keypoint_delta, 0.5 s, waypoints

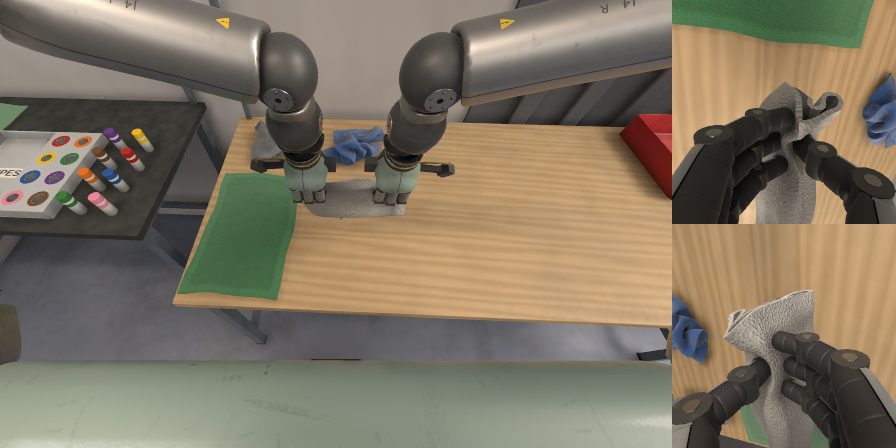R 110 459 378, 1 96 29, -4 29 -95, 8, tips 0 -19 145, 23 0 145, 0 7 146, -23 3 147. L -52 461 382, 2 96 29, 4 -29 96, 6, tips 0 16 145, 23 -2 145, 0 -7 147, -23 -2 146. Base. Head 0 57. Camera 1499, 0 84 54, 100 0 0

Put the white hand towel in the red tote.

R500500500500502492501497507t500512496i500496498m500493498r500493497 L500500500499501495500498505t500488495i500502499m500509496r500504498 B500500500
